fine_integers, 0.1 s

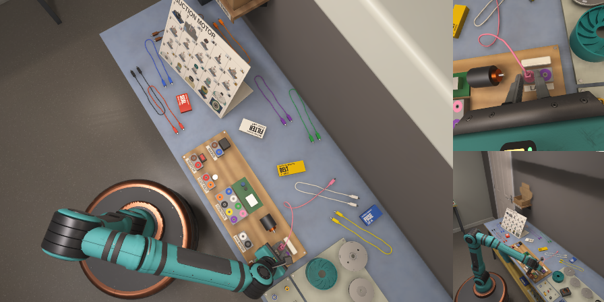R 363 -574 55, 57 -18 -80, -30 -95 0, 24. Base. Camera 328 -370 1268, 18 14 -97, 57 -82 -1
36325,-57387,5516,28579,-4460,9539,2379,0,0,0

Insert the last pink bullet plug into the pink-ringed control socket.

35747,-57222,6561,28636,-4345,9538,2379,1,2,1
